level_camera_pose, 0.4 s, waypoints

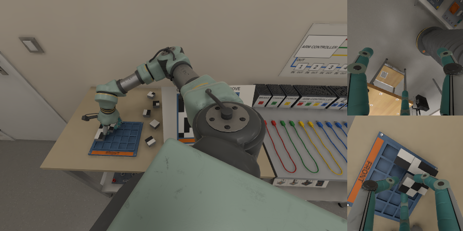R -323 602 418, -29 96 1, 4 0 100, 39, tips 0 -24 145, 27 14 146, -25 12 146. L -471 263 -257, 0 100 0, 48 0 88, 142, tips 0 82 147, 71 -41 147, -71 -41 147. Base. Head -62 50. Camera 670, 0 77 64, 100 0 0
R419650354471596501504500600039t500500500i500500500m500500500 L382566186500600500548500588142t500500500i500500500m500500500 B500500500 E500500

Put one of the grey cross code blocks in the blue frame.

R419655355471596501504500600024i494499498m506499499
